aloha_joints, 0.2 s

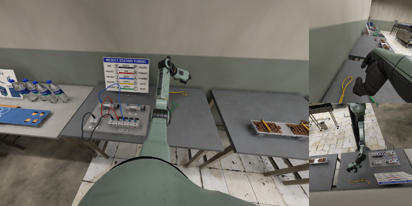R joints 22 53 68 -43 -94 91, 747 -424 228, 42 -28 -86, -46 -88 6, 21, tips 22 27 129, 23 84 130, 8 52 90, -14 49 80. Torso joints 608. Base. Head -15 48. Camera 106 -20 737, 65 -17 -74, -26 -97 0
[0.379, 0.931, 1.195, -0.751, -1.633, 1.592, 0.19, 0.022, 0.027, 0.129, 0.023, 0.084, 0.130, 0.008, 0.052, 0.090, -0.014, 0.049, 0.080, 0.608, 0.000, 0.000, 0.000, -0.258, 0.836]

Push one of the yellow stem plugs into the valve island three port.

[0.481, 0.941, 1.154, -0.603, -1.505, 1.461, 0.12, 0.022, 0.034, 0.129, 0.023, 0.079, 0.130, 0.008, 0.052, 0.090, -0.014, 0.049, 0.079, 0.608, 0.000, 0.000, 0.000, -0.258, 0.836]
